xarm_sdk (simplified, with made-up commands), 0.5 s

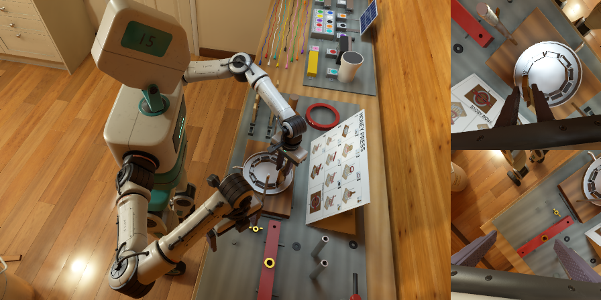R 360 -360 319, 0 0 -100, 79 61 0, 128. L 529 -29 162, 1 0 -100, -73 69 -1, 27. Base. Camera 365 -685 1178, -5 58 -81, 100 9 0
right.set_servo_cartesian([360.1, -360.2, 318.8, -179.9, 0.1, 127.6])
right.set_gripper_position(850)
left.set_servo_cartesian([529.4, -29.4, 161.8, -179.6, 0.0, -133.2])
left.set_gripper_position(177)
base.move(0.0, 0.0, 0.0)

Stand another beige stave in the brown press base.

right.set_servo_cartesian([360.1, -360.0, 318.9, -179.9, 0.1, 127.6])
left.set_servo_cartesian([538.0, -2.7, 197.6, -179.7, -0.1, -130.5])
